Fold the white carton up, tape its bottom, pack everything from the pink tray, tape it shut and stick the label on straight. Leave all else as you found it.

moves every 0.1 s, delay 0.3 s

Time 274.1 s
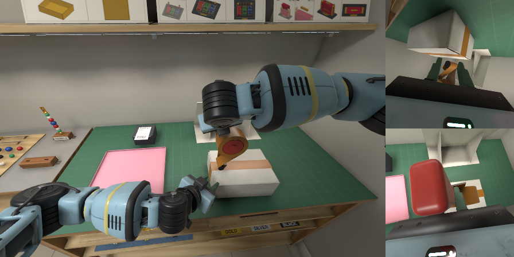C538 R529578346517576563597475505022e592531302 L517624322554553565425496566044e413592286

R552501492499500511500 L446499487488509512506e461454486
R552500493499500511500 L447498487488509512500
R552502492499500511500 L451500487488508511500
R550501492499500511500 L463499491491506508500
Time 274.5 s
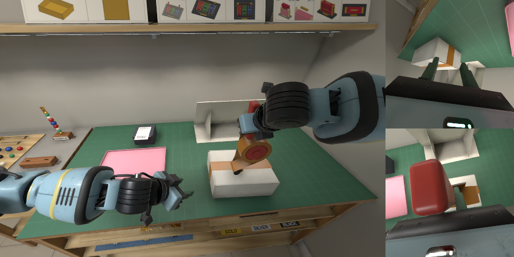C538 R549579343504578562599490506022e621537287 L496624317551571548434496575052e392573284

R546500493499501510500 L476499495494504506500
R535500495500501507500 L488500497
R522500498500500504500 L496501500499501501503
R509499499500500502500
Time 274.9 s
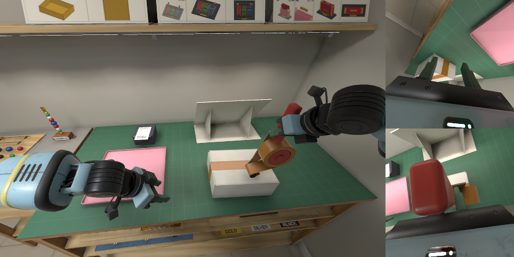C538 R574579340488578561599511506022e640544262 L475623312543585530444499583058e379559276

R502499500500500501500
hold
hold
hold
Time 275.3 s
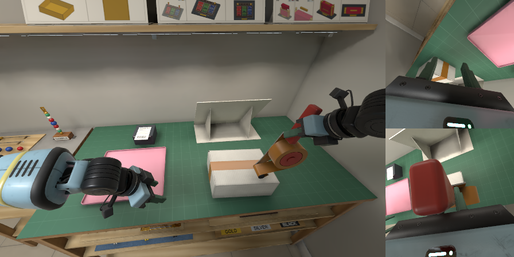C538 R583580338483578561598517506022e645547250 L473623311542586528445500584058e378557275

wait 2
L500500499 B501498500
B503494499
B506488499
B509481498
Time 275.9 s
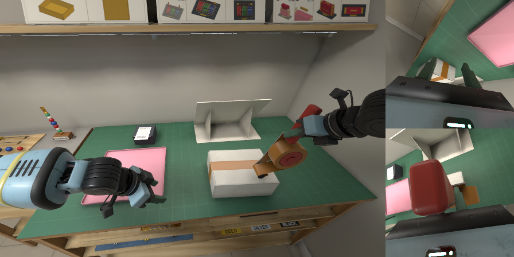C538 R583580339483578561598517506022e645547250 L473623312542586528445500584061e378557275

B511475498
B513471497
B514468497
B515466497
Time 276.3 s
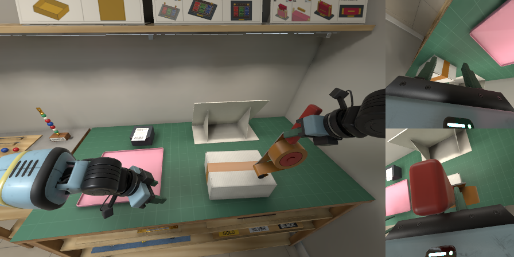C538 R583580339483578561598517506022e646547250 L473623311542586528445500584061e379557276

B515466497
B515468497
B514470497
B512474498
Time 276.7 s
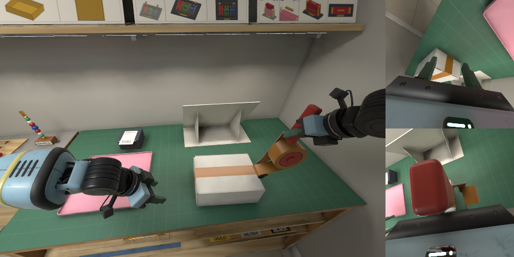C538 R583580339483578561598517506022e645547250 L473623311542586528445500584061e378557275

B509479498
B507485499
B504491499
hold
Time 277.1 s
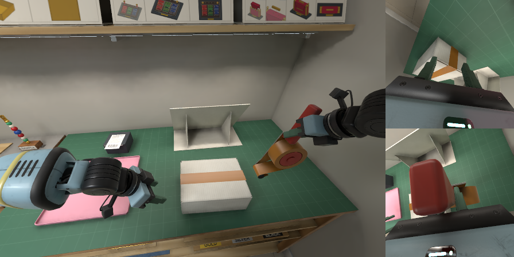C539 R582580339483578561598517506022e645547250 L473623311542587528445500584061e378557275

hold
R500498499500502501500 L492499503502500501500 B500500500
R502499500499505504500 L485499509504501504497
R505500502499508507500 L474499518506502507500
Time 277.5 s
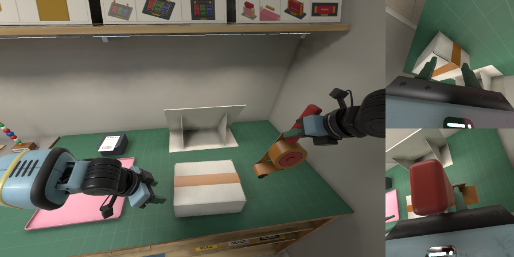C539 R582580339483578561598517506022e645547250 L473623311542587528445500584061e378557275

R506500503499512510500 L463498525509502509500
R506499503498514511500 L457497527511502510500
R506499503498514512500 L455497528512503511500e488491484
R506499503498514512500 L455497529512503512500
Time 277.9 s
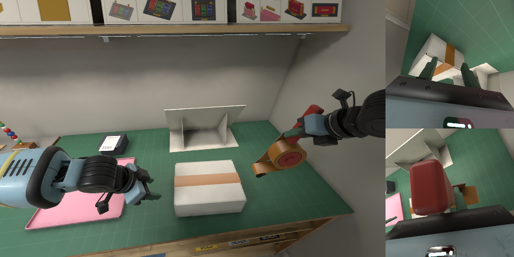C538 R583580339483577561598521501022e645547249 L468623314539587531447494584058e376555273

R507500503498514512500 L455497530511502512500
R507500503498514512500 L455497529511502511497
R507499503498514512500 L454496529512502511500
R507499503498514512500 L454496529512503511500
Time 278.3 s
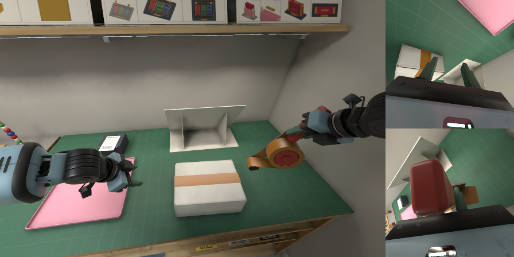C538 R586580341482576563589540478022e646548248 L447622328525585546454469583058e370552266

R507499503498514512500 L455496529511503511500e495497491
R507500503498514512500 L456496529511502511500
R506501503498514512500 L456494529512502511497
R506504503498514512500 L455495528512502511500
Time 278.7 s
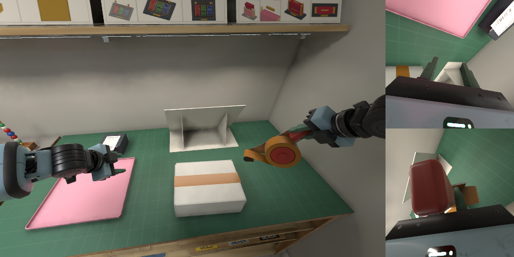C538 R590580342481574564573555458022e646549246 L427620341513580559464448578055e366552259

R506508503498514513500 L455495529512503511500
R507513503498514514500 L456495529512503511500
R507515503498513513500 L458496528511502511500
R506517502497513513500 L466501529510502510500
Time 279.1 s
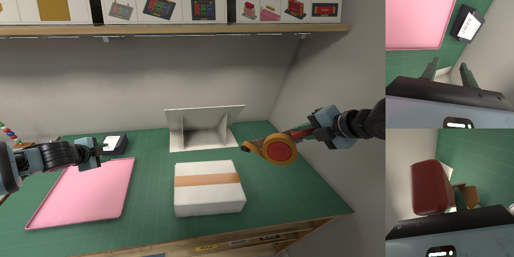C538 R592581344482573566554564445022e647549244 L410618353504571570476433570052e364552256

R505517503497513514500 L476506530508502508500e508509514
R506518503498513514500 L491509523505501504500e510508517
R506518503498513513500 L503509514
R506518502498513513500 L506505506
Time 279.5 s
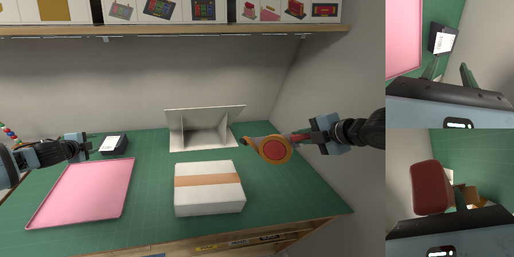C538 R596588345481571568524570433022e647550243 L389617367496557582493418556052e365555257

R506518502498513514500 L502502501500499500500
R506517502498513514500
R506518502497513514500
R506518503498513514500 L501500500
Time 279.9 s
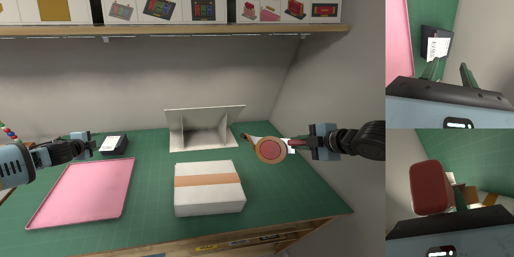C538 R598597347481570569495570429022e647552242 L388621375495553585497415553052e368558262

R506518503498513514500
R506519503498513514500
R506520503498512514500
R505520503498512514500
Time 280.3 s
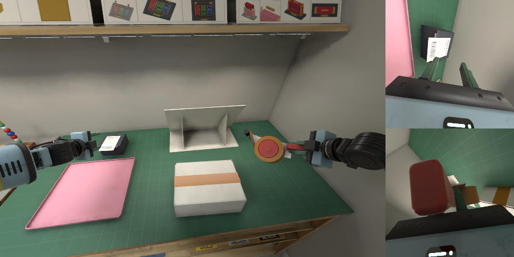C538 R601606349481568571466563430022e647553243 L388621375494553585496415553052e369558262

R506521503498512515500
R506522502498512515500
R506523502498512515500
R506522503498512515500
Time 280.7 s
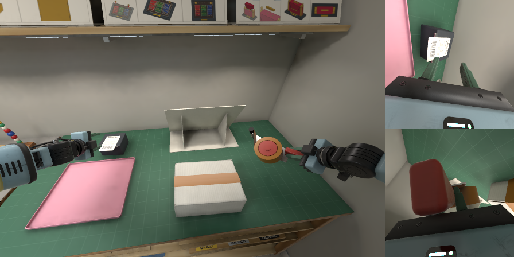C538 R604615350481567572441551437022e647555245 L388621375494553585496415553052e369558262

R507522503498512515500
R506522503498512514500
R506523503498512514500
R506522503498512515500e497509507
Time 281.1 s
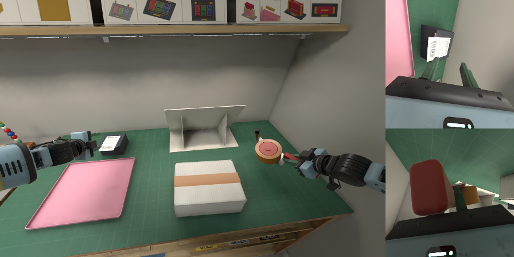C538 R607626352480565574421534449022e646557247 L388621375494553585496415553052e369558262

R506524503498512515500e496513507
R505531503499510512500e494522506
R503539501500507508500e493529503
R502533500500504505500
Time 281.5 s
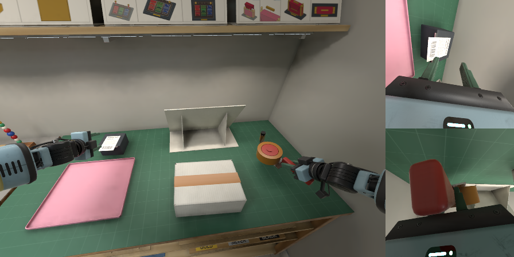C538 R610636353480563575408513464022e644562250 L388621375494553585496415553052e369558262

R501522499
R500508501
R500505500501500500538
R500502501
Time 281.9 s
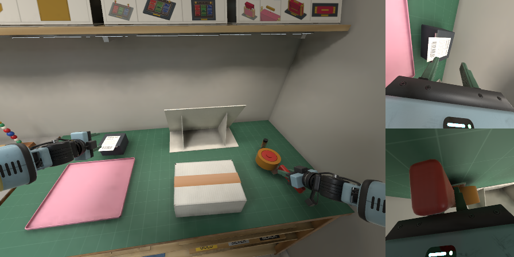C538 R611652353480563576403500475022e641572252 L388621374494553584496415553052e368558262

hold
hold
hold
hold
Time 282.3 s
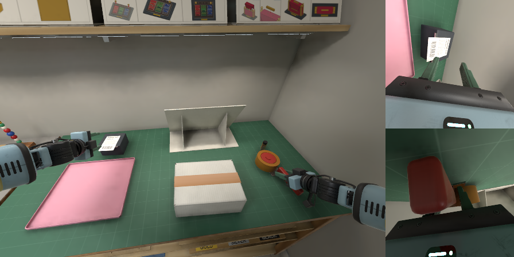C538 R611655354480562576403500475044e641575253 L388620374494553585496415553052e369558262

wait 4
R500499499
hold
hold
hold
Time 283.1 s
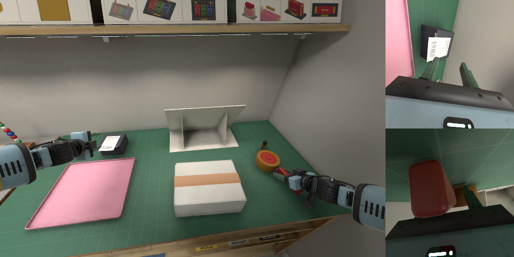C538 R611655354480562576403500475060e640575253 L388620374494553585496415553052e369558262

R499501500497500499500
R499501500495500498500
R500500500493500498500
R500502499490500498500
R501501500489500497500
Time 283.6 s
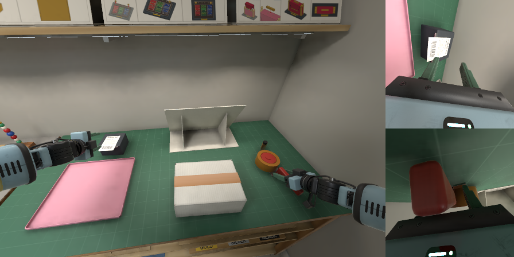C538 R611655354481563575403500475060e641574254 L388620374494553585496415553052e368558262

R502502499488500497500e494480520
R502502498487500497500
R501502497486500496500
R501502498485500495500e492491517
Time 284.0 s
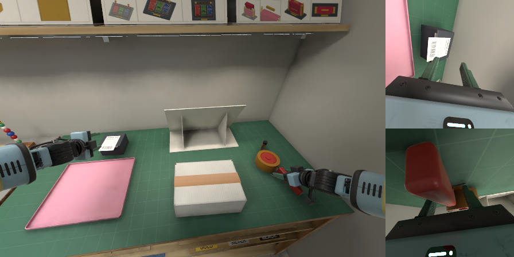C538 R611655354483573566403500475060e639565262 L388620374494553585496415553052e368558262

R500502498483500495500e492501513
R500502497481500496500
R500500498481500496500
R500501497481500495500
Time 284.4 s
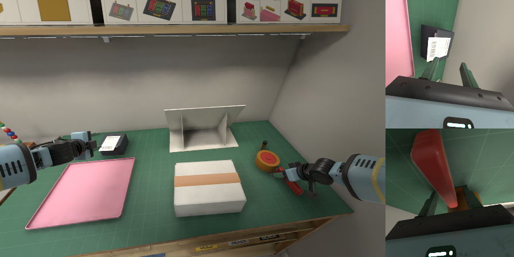C538 R612656353488586550403501475060e636559270 L388621374494553585496415553052e369558262

R500500498482500495500
R501499498482500495500
R501499497482500495500
R501499498482500495500
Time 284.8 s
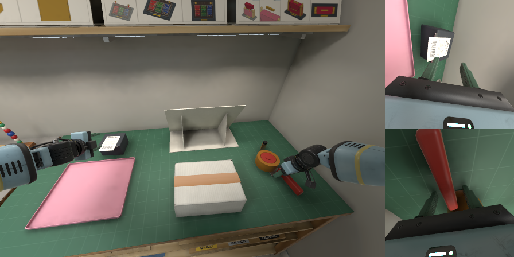C538 R612657352493596527403500475060e630559278 L388621375494553585496415553052e369558263

R501499498484500496500
R500499499488500497500
R500500499492500497500
R500500499
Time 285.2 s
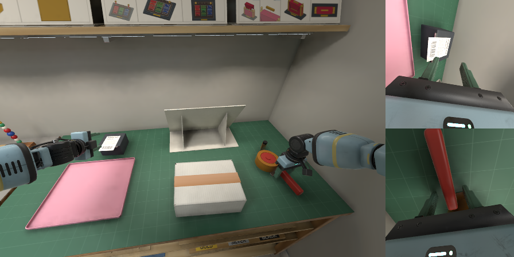C538 R612656351501600496403500475060e621562288 L388621375494553585496415553052e369558263

hold
hold
R501500500500500500460
R501500500500500500460
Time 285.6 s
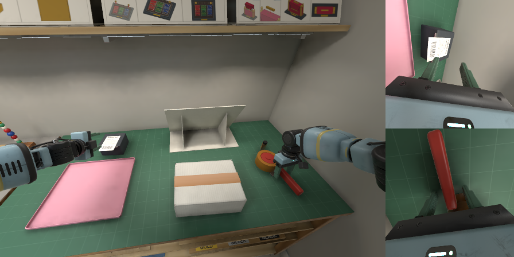C538 R612656350504598483403500475060e614564293 L388621375494553585496415553052e369558262

R500500500500500500460
R500500500500500500464
hold
hold
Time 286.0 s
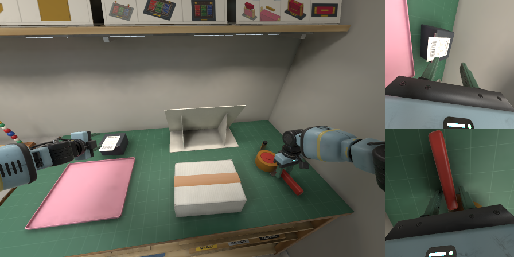C538 R612656350504598483403500475036e614564293 L388621375494553585496415553052e369558262

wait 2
R499495498500502500500
R497490494500504500500
R493490487501509501500
R490493477501515501500
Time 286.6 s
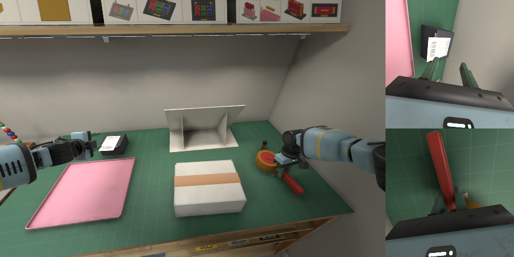C538 R612656350504598483403500475022e614564293 L388621375494553585496415553052e369558262

R488496472501518500500
R486497472500518501500
R486497473500518501500e517491484
R487497475501519501500e515491486
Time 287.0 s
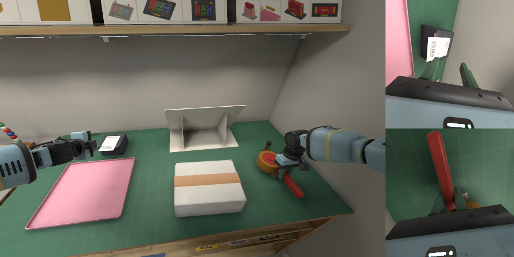C538 R610653344502598482401500489022e620560288 L388621375494553585496415553052e369558262

R487498476501519500500
R487499477501519500500
R487499479500518501500e513503483
R488499481500518501500e512505483
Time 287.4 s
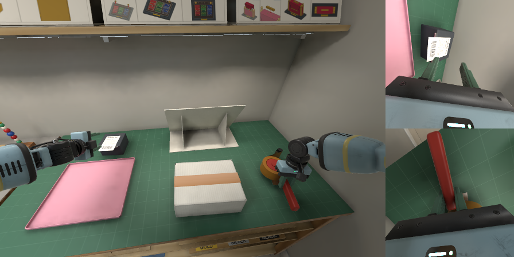C538 R604652333498598482401501514022e628556281 L388621374494553585496415553052e368558262

R489499483501519500500
R489499486502519500500
R489499487501518500500
R490499489501518500500
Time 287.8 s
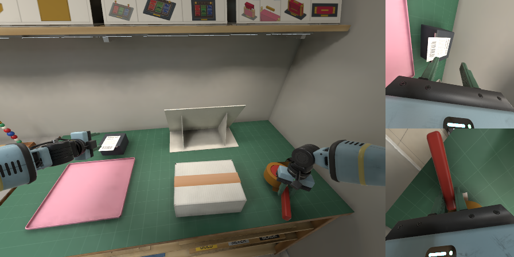C538 R598652323492598483411500545022e633557274 L388621375494553585496415553052e368558262

R491499493501518500500
R492499495501519500500
R493498497501519499500
R494498500501518499500
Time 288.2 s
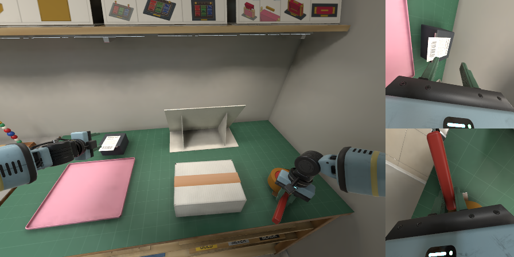C538 R594653317488598487427500569022e636557270 L388621375494553585496415553052e369558262

R495499502501518500500e500498501
R496499504501519499500
R496498507501519499500
R498498510501518499500
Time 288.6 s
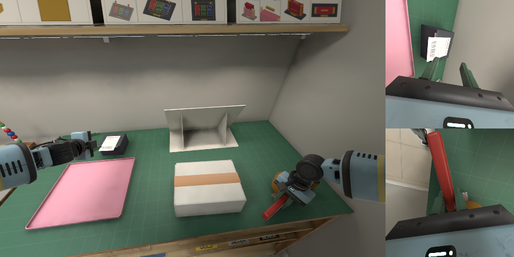C538 R590652316485598492450500587022e637557268 L388621375494553585496415553052e369558263

R500500512500518499500
R500499514500518499500
R501499516501518499500
R502499518501519499500
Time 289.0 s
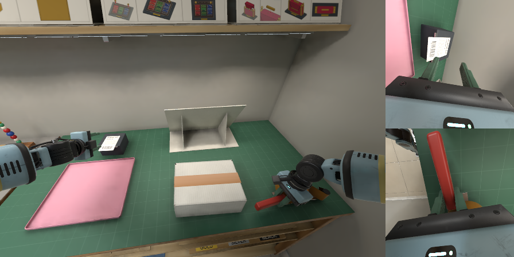C538 R589652318483598497477499597022e637556268 L388620374494553585496415553052e368558262

R504499521501519499500
R506499523501518499500e493498511
R506499524500518499500
R507498526500519498500
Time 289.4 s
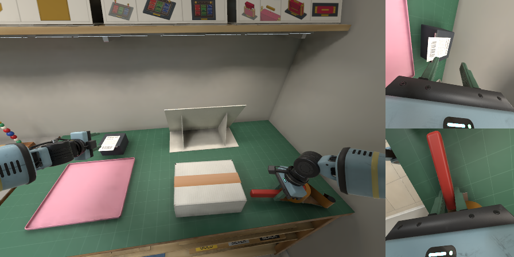C538 R589652325482598501507500600022e636557270 L388620374494553585496415553052e368558262

R508499527500519498500
R509498528501518499500
R510498530501518499500
R511499531500519499500
